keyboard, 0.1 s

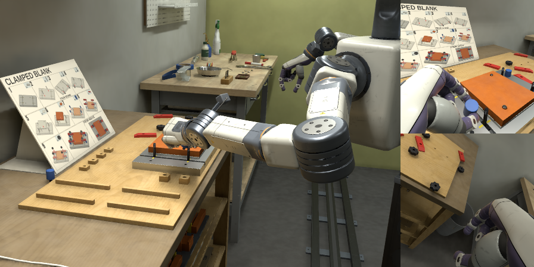R 349 332 1743, -5 100 1, -93 -5 36, 17, tips 15 25 124, 15 69 125, 6 43 74, -10 41 66, -22 39 59. L -30 389 1218, 14 69 71, 83 30 -46, 7, tips 15 -32 123, 16 -62 125, 7 -45 63, -10 -43 56, -22 -42 51. Base. Camera 494, 1 29 96, 100 -3 0

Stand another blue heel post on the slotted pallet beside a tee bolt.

R> x1 L> d1 f9 w1 x7
